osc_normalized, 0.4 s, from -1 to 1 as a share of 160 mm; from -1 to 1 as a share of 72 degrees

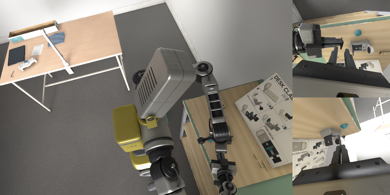R 359 -160 114, 29 86 -42, -95 32 0, 5. L 348 -148 188, 20 -7 -98, 32 95 -1, 22. Base. Camera 42 -331 1106, 0 52 -86, 97 -20 -11

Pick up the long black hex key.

[0.000, 0.000, 0.000, 0.000, 0.000, 0.000, 1.00, 0.035, -0.015, -0.130, 0.005, 0.005, -0.002, 0.60, 0.000, 0.000, 0.000]
